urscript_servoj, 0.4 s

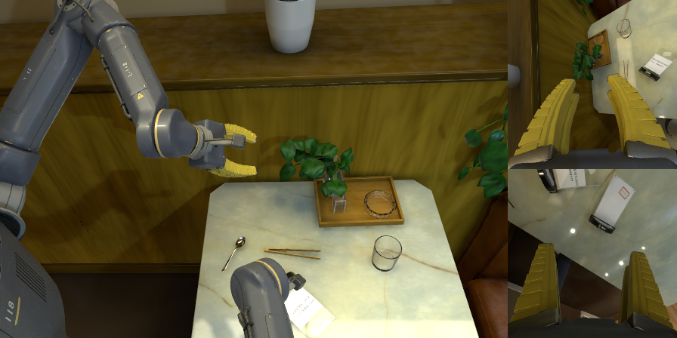R joints 94 36 -100 117 120 -98 98, 507 -146 268, 0 0 -100, 21 -98 0, 110. L joints 130 31 -115 125 101 -96 92, 590 154 510, 69 16 -70, -32 -81 -50, 53. Camera 434 -452 1179, 18 63 -75, 94 -34 -6
servoj([1.6439, 0.6355, -1.7481, 2.0339, 2.0859, -1.7114, 1.7055]) # right
rq_move(0) # right
servoj([2.2711, 0.5343, -2.0013, 2.1857, 1.7594, -1.6711, 1.6112]) # left
rq_move(132) # left

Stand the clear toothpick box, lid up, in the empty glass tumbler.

servoj([2.2788, 0.5193, -2.0166, 2.1875, 1.7492, -1.6743, 1.6097]) # left
rq_move(133) # left
